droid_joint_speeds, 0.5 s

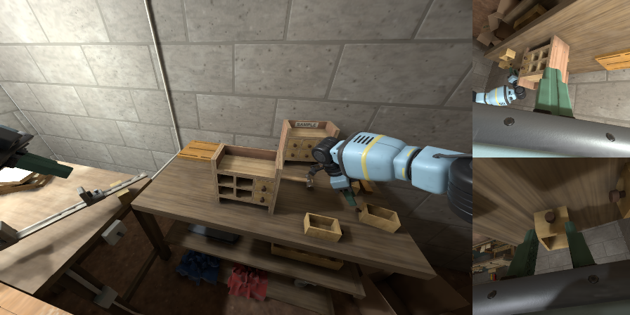R joints 123 31 -120 61 86 -101 145, 576 -422 888, -30 -54 -79, 88 -48 0, 35. L joints 73 63 -7 100 108 -100 -36, 478 373 1105, 26 -66 -71, 93 36 0, 0. Torso joints 404. Base. Head -1 35. Camera 203 -2 1327, 82 -2 -57, -2 -100 0

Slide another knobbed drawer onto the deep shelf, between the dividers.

[-0.09, 0.09, -0.07, 0.06, -0.03, 0.16, 0.04, 0.68, -0.01, 0.00, 0.00, 0.00, 0.00, 0.00, 0.00, 1.00, 0.002, 0.000, 0.000, 0.000, 0.00, 0.00]
